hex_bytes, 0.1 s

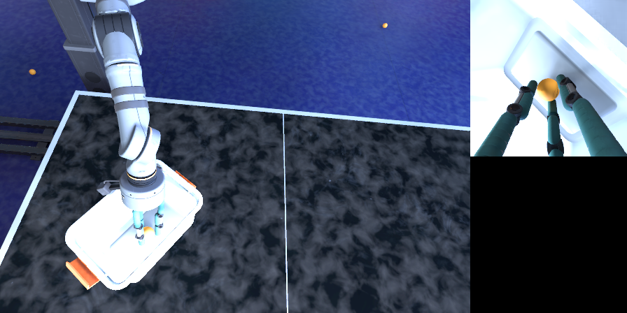R -190 792 226, -8 93 -36, -70 21 69, 41. Camera 1582, 5 86 51, 100 -6 0

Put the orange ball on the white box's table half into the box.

80080080080080080097A
